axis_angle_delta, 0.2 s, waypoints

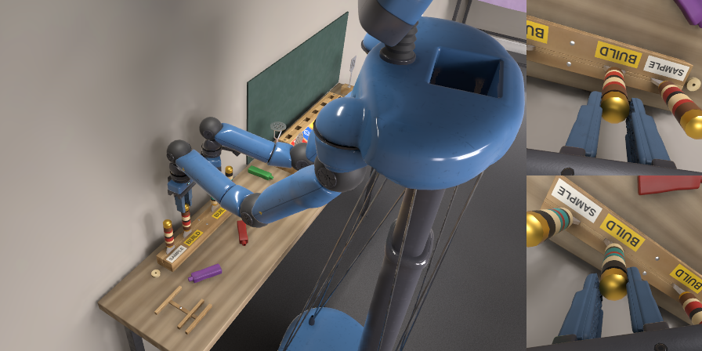R 572 -110 181, 0 0 -100, -56 83 0, 28. L 602 47 183, 0 0 -100, 10 100 0, 28. Base. Camera -54 1046 1296, 27 -72 -64, -93 -38 3

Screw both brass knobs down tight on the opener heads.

right position: 0.0 0.0 -0.1; rotation: 0.00 0.00 -1.00 24.2; gripper: 0.1
left position: 0.1 0.0 0.1; rotation: 0.01 0.00 -1.00 24.0; gripper: 0.0
base: 0.0 0.0 0.0
